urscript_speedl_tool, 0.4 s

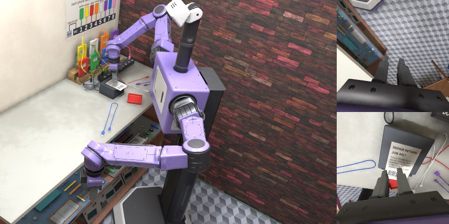R -123 1091 1715, 16 99 -1, 7 0 100, 22. L -98 1016 794, 0 100 0, 24 0 -97, 24. Base. Camera 1215, 11 59 80, 98 -18 0

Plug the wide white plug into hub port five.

speedl(in_tool([-0.003, 0.002, 0.001, 0.00, 0.00, 0.00]), a=5) # right
rq_move(195) # right
speedl(in_tool([-0.004, -0.003, 0.000, 0.00, 0.00, 0.00]), a=5) # left
rq_move(190) # left
set_base([0.000, 0.000, -0.322])
